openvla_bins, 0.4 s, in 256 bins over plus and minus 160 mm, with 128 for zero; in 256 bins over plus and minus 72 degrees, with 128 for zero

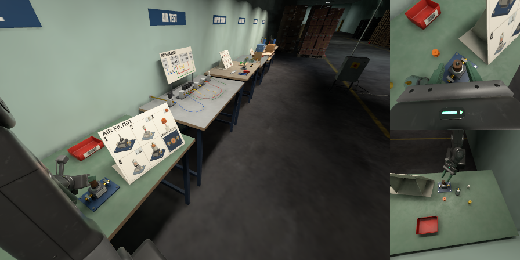R -467 211 634, -14 18 97, 98 -13 16, 54. Base. Camera 677, 0 -81 -58

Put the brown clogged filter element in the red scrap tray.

128 143 159 129 128 129 31 128 128 128
